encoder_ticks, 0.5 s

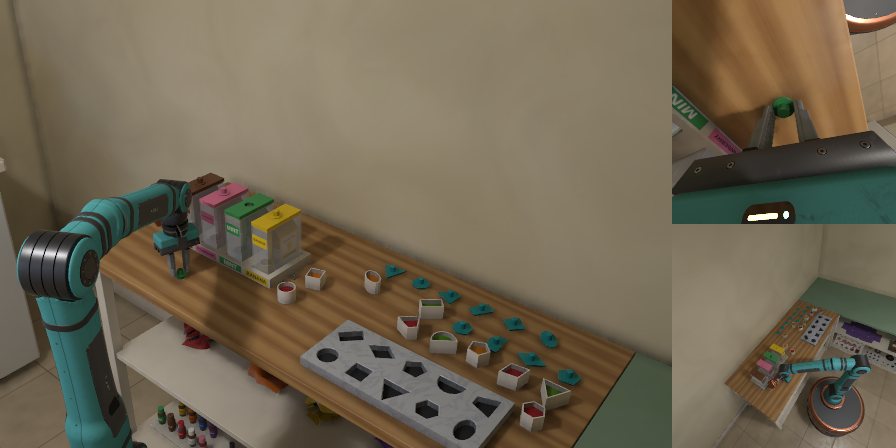R joints -50 -9 118 0 71 -46, 376 373 26, 0 0 -100, -100 -9 0, 27. Base. Camera -104 -1220 1103, 45 74 -50, 86 -51 2
1482,1947,3387,2048,2856,1528,27,0,0,2048

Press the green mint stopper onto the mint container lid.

1482,1945,3381,2049,2866,1528,9,0,0,2048
